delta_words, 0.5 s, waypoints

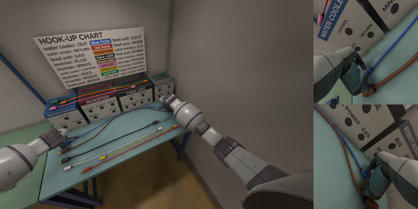R 79 732 729, 23 95 20, -42 -8 91, 9, tips 23 36 134, 26 77 136, 9 54 93. L -623 722 370, -28 95 -11, 53 6 -85, 11, tips 20 -35 135, 26 -78 135, 9 -54 93. Base. Camera 737, 0 69 72, 100 0 0

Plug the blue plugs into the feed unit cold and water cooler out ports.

R left 9 down 3 near 2 tipaway 0 close 4t504504500i500498500m500500500 L right 9 down 12 away 5 tipaway 1 ccw 1 tipleft 1 close 3t511497499i500502500m500500500 B500500499
